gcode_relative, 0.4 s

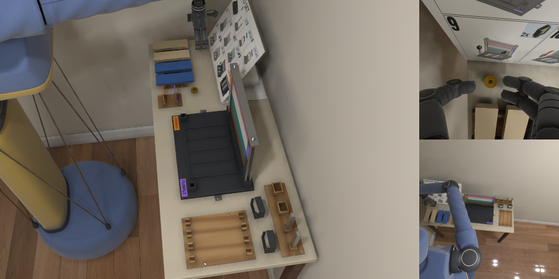R 726 302 887, 0 0 -100, -8 -100 0, 48, tips 0 -36 159, 15 34 160, -15 34 160. Base. Camera 455 -1075 2066, 13 57 -81, 97 -22 0

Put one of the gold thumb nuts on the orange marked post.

G91 G1 X0.8 Y-1.2 Z-8.1 A0.0 B-0.4 C0.0 S38.4
M100 (thumb) 0.0 5.0 0.1
M100 (index) 0.0 -5.0 0.1
M100 (middle) 0.0 -4.6 0.1
